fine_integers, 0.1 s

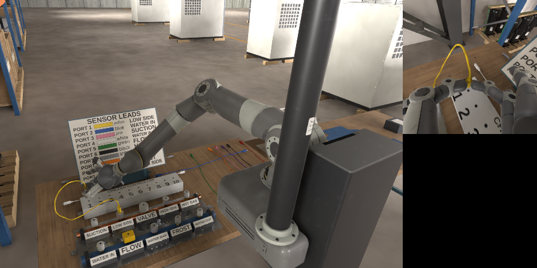R 718 435 117, 44 68 -59, 84 -54 1, 6, tips 0 -17 158, 30 94 176, 0 12 161, -30 96 176. Base. Camera -363 541 898, 76 -47 -45, -51 -86 3
71765,43480,11708,-21638,-11967,-11067,581,0,-1739,15804,3034,9445,17625,0,1172,16119,-3034,9625,17562,0,0,0

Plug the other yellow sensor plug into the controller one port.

71781,43377,10481,-21315,-11749,-11422,0,0,-842,15223,3034,9364,17594,0,-137,15380,-3034,9484,17615,1,1,-3
